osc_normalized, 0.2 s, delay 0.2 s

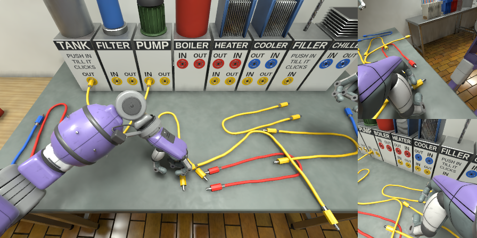R 420 -403 192, -26 42 -87, 96 17 -21, 16, tips 17 25 106, 17 69 108, 7 44 74, -10 41 66. L 313 22 34, -38 5 -92, 14 99 0, 11, tips 17 -28 107, 18 -65 107, 6 -43 75, -10 -40 66. Base. Head 0 52. Camera 143 0 501, 62 0 -79, 0 -100 0

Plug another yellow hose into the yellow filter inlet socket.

[0.000, 0.000, 0.000, 0.000, 0.000, 0.000, 0.66, 0.000, 0.000, 0.000, 0.000, 0.000, 0.000, 0.000, 0.000, 0.000, 0.000, 0.000, 0.000, -0.005, -0.001, 0.010, 0.067, -0.001, 0.036, 0.42, -0.007, 0.063, 0.016, -0.010, -0.070, 0.016, 0.001, 0.001, -0.007, 0.000, 0.000, 0.000, 0.000, 0.000, 0.000, 0.000, 0.000]
